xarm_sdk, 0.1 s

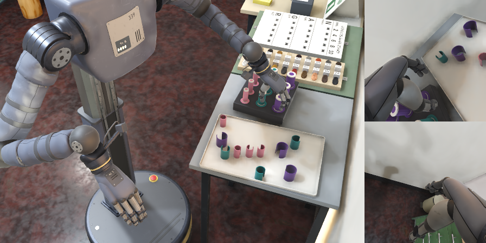R 405 -304 283, 0 0 -100, 100 0 0, 96, tips 15 -12 123, 21 106 124, 4 106 125, -13 107 122, -28 104 102. L 413 418 141, 0 2 -100, -97 -22 -1, 63, tips 15 -8 125, 23 -85 126, 6 -85 125, -10 -41 64, -22 -39 57. Base. Camera 946 -647 1234, -48 50 -72, 74 67 -3
right.set_servo_cartesian([405.2, -304.3, 282.7, -180.0, 0.0, 90.0])
right.set_gripper_position(850)
right.move_thumb(14.9, -12.0, 123.1)
right.move_index(21.1, 105.6, 124.2)
right.move_middle(3.9, 106.3, 125.3)
right.move_ring(-12.5, 106.7, 121.6)
right.move_little(-28.2, 104.3, 102.2)
left.set_servo_cartesian([413.4, 417.5, 140.9, -179.6, 1.2, -77.1])
left.set_gripper_position(554)
left.move_thumb(14.5, -7.7, 124.8)
left.move_index(23.4, -85.3, 125.5)
left.move_middle(6.5, -85.4, 125.0)
left.move_ring(-9.8, -40.6, 63.7)
left.move_little(-21.6, -39.2, 57.4)
base.move(0.0, 0.0, 0.0)

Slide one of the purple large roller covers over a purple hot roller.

right.set_servo_cartesian([404.8, -304.5, 282.7, -180.0, 0.0, 90.0])
left.set_servo_cartesian([455.6, 386.4, 123.8, -179.7, 0.6, -77.8])
left.set_gripper_position(557)
left.move_thumb(14.6, -7.8, 124.8)
left.move_index(23.3, -85.2, 125.6)
left.move_middle(6.4, -85.5, 125.0)
left.move_ring(-9.8, -40.6, 65.0)
left.move_little(-21.4, -39.3, 57.8)
